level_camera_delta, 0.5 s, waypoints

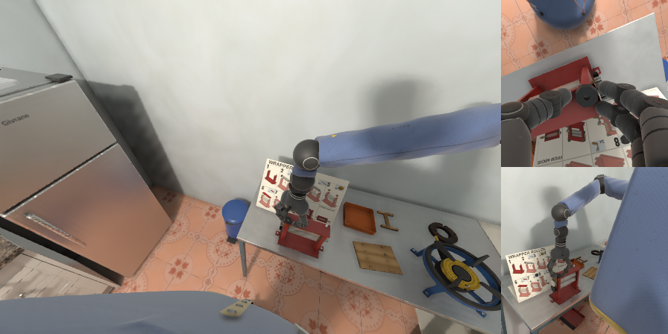R 166 671 360, 0 100 0, -70 0 71, 34, tips 0 -29 176, 15 28 178, -15 27 178. Camera 879, 0 70 71, 100 0 0

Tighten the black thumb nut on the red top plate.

R501500502500390500501t500500500i500500500m500500500
